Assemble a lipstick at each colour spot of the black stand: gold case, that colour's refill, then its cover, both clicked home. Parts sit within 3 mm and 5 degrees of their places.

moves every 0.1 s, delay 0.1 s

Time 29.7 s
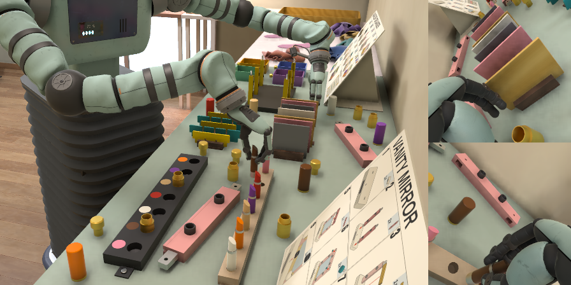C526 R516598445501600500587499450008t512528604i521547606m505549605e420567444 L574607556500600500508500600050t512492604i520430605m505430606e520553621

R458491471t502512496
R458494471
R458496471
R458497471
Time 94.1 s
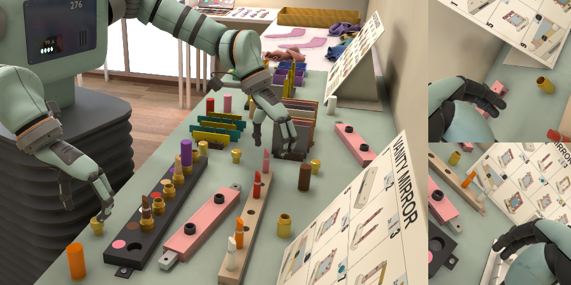C526 R451589386500600500593500464050t512508605i520570605m505570606e361554367 L528589441500600500425500566049t512492605i520430605m505430605e510560531

R533500526 L528508519500502500500
R540503529 L533515522500502500500
R542505527 L533519522500502500500
R543506525500501499500 L528518519499502500500
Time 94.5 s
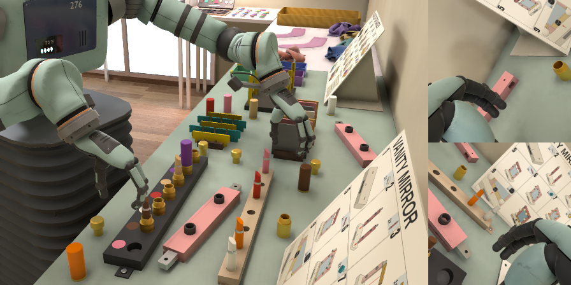C526 R466591396499600500593501464050t512508605i520570605m505571606e383562370 L540594449500600500427499568049t512492605i520430605m505430605e510561538

R543507523 L522516514
R544507520 L514513510500501499500
R545508517 L506508505
R545509515500501499500 L501503502
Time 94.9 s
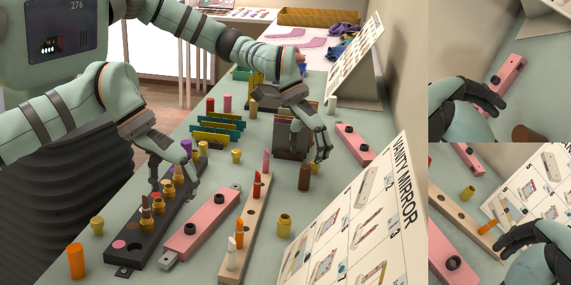C526 R486594406499600500593501463050t512508605i520570605m505571606e404567378 L549602454500600500428500570049t512492605i520430605m505430605e509563541

R546509514 L499500501
R547509512
R547510509
R547510506500501499500
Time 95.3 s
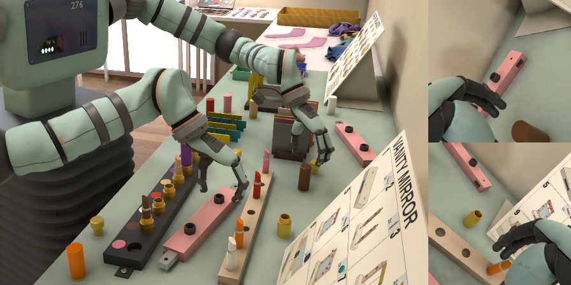C526 R507599412499600500593501462050t513508605i520570605m505571606e421567389 L550602455500600500428500570049t512492605i520430605m505430605e509563542

R546510504
R542510501
R535510499
R524508498
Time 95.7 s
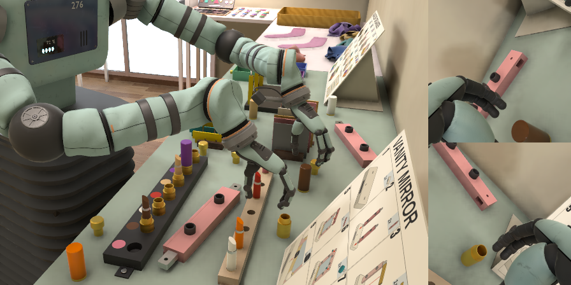C526 R527604414498600500592501462050t512508605i520570605m505571606e435562402 L550602455500600500428500570049t512492605i520430605m505430605e509563542

R513505497
R504502497
hold
R498499499
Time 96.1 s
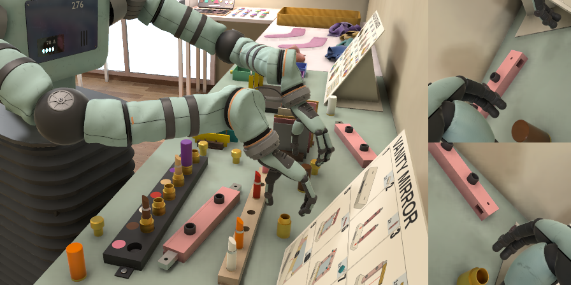C526 R533607414499600500592501462050t512508605i520570605m505571606e438560405 L550602455500600500428500570049t512492605i520430605m505430605e509563542

hold
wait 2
R498498499
L498498499
R497498499
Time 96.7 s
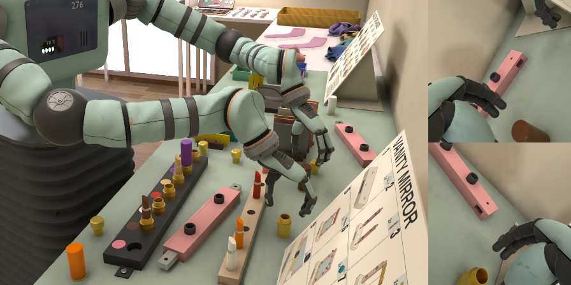C526 R532607414500600500592500462050t512508605i520570605m505571606e438560405 L550602455500600500428500570049t512492605i520430605m505430605e509563541

hold
hold
hold
R499505500t500503500i500495500m500495500 L499498500
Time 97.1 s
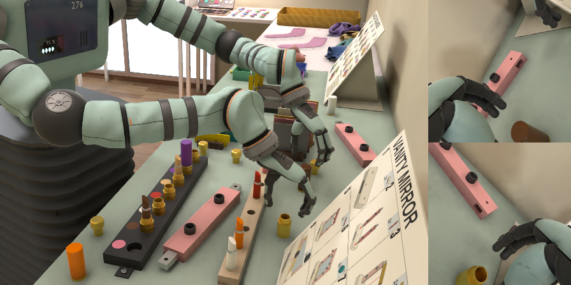C526 R532607413500600500592500461050t512508605i520570605m505571606e438560405 L549602454500600500428500570049t512492605i520430605m505430605e509563541

R498511500
R498516500i500495500m500495500
R498517500t500503500i500495500m500494500
R498512500t500504500i500495500m500494500
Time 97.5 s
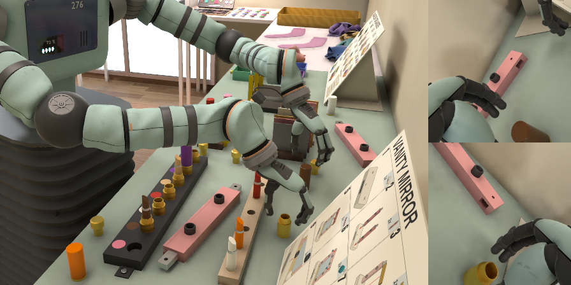C526 R532614413500600500592500462041t513511605i520565605m505564606e438563407 L550602454500600500428500570049t512492605i520430605m505430605e509563541

R498506500i500495500m500494500
R498502500t500505500i500495500m500494500
Rt500505500i500495500m500494500
Rt500506500i500494500m500494500
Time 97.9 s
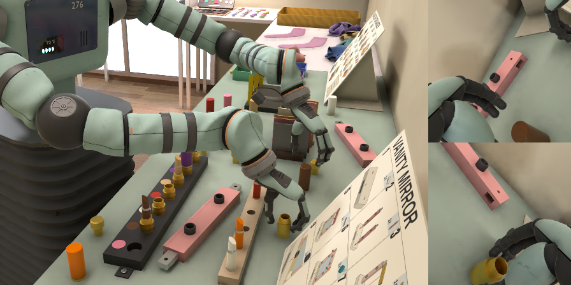C526 R532616413500600500592500462029t513516605i520558605m505557606e437563408 L549602454500600500428500570049t512492605i520430605m505430605e509563541

Rt500507500i500494500m500494500
Rt500507500i500494500m500494500
Rt500502499m500499499
Rt500506498i499498499m500498498
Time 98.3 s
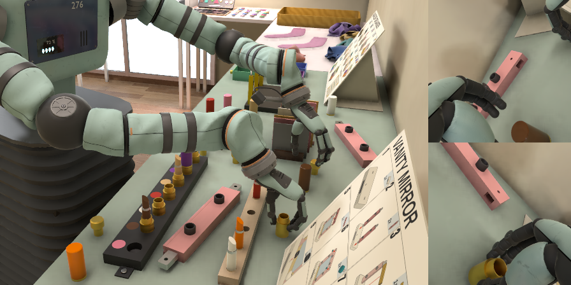C526 R532616413500600500592500462020t513520605i521553606m505552606e437563408 L549602454500600500428500570049t512492605i520430605m505430605e509563541

Rt501511497i499497498m500496497
Rt501514497i499495498m500494498
hold
Rt501512497
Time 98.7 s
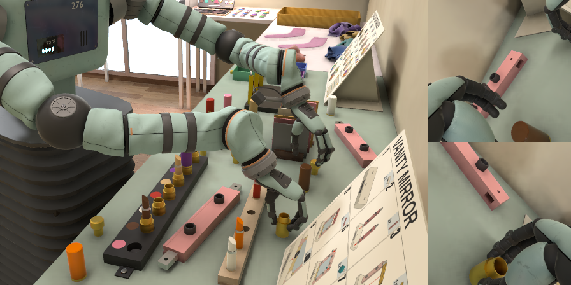C526 R532616413500600500592500462019t513522605i521554605m505553605e437563408 L550602454500600500428500570049t512492605i520430605m505430605e509563541

hold
R498497500i498494498
R498490500
R495482499
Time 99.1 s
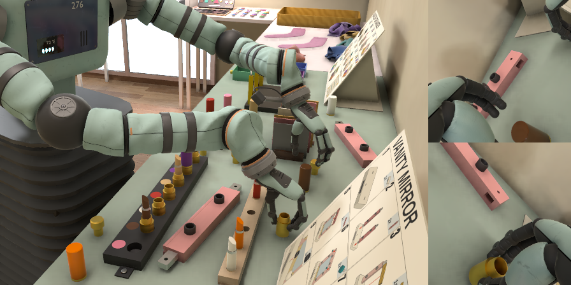C526 R532615413500600500592500461019t513522605i520554605m505552606e437563407 L550602454500600500428500570049t512492605i520430605m505430605e509563541

R485474497
R473468494e481501471
R462471490
R455479488
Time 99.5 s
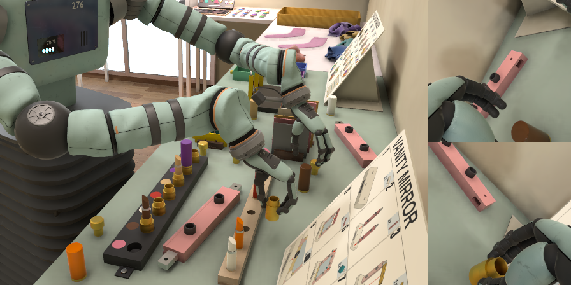C526 R522603411500600500592500461019t513522605i520554605m505552605e429564395 L550602454500600500428500570049t512492605i520430605m505430605e509563541

R451486488
R450490489
R450494488
R450497488
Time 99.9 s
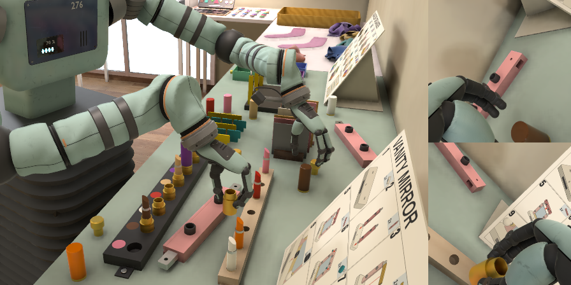C526 R501599405501600500592499462019t513522605i520554605m505552605e412568383 L549602454500600500428500570049t512492605i520430605m505430605e509563541

R450500488
R449502488
R450505488e453497484
R452509489e453495487
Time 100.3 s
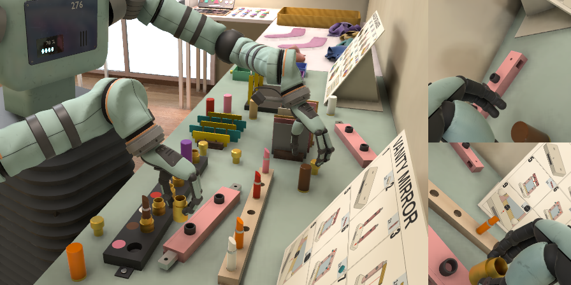C526 R479600400501600500592499462019t513522605i520554605m505552605e391569375 L549602454500600500428500570049t512492605i520430605m505430605e509563541

R458513490
R466516492
R479515496t500511497
R491512499
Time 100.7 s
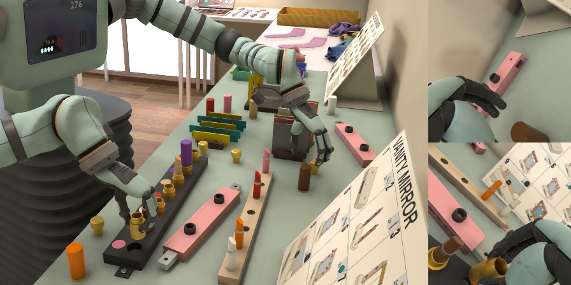C526 R465607396500600500592500462019t513522605i520554605m505552605e376569373 L549602454500600500428500570049t512492605i520430605m505430605e508563541

R497506500
hold
hold
hold
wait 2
